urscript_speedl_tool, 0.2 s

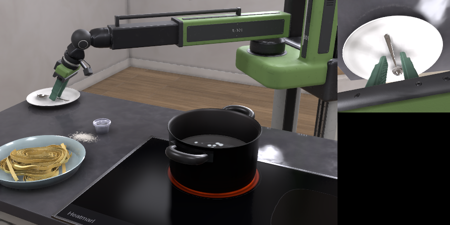R -431 605 1594, -48 87 13, -27 0 -96, 30. Camera 624, 0 39 92, 100 0 0

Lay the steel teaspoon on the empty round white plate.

speedl(in_tool([-0.012, 0.000, -0.022, 0.00, 0.00, 0.00]), a=5)
rq_move(186)
